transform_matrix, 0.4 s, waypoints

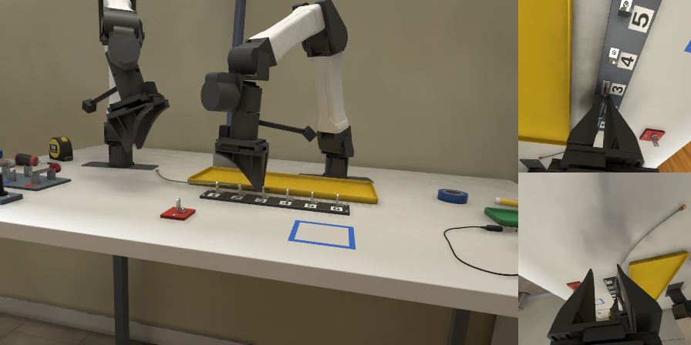R 270 -188 92, 6 34 -94, -97 22 1, 40. L 324 96 34, 0 -5 -100, 98 -19 1, 11. Camera 1058 106 210, -98 -2 -20, -3 100 5
right matrix: -0.213 -0.975 0.064 0.270 -0.912 0.222 0.344 -0.188 -0.350 0.015 -0.937 0.092; gripper: 0.040
left matrix: 0.185 0.983 -0.002 0.324 0.982 -0.185 -0.046 0.096 -0.046 0.006 -0.999 0.034; gripper: 0.011

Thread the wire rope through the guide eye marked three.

right matrix: -0.212 -0.975 0.070 0.269 -0.911 0.223 0.346 -0.188 -0.353 0.009 -0.935 0.092
left matrix: 0.185 0.983 -0.001 0.325 0.982 -0.185 -0.037 0.088 -0.037 0.006 -0.999 0.034
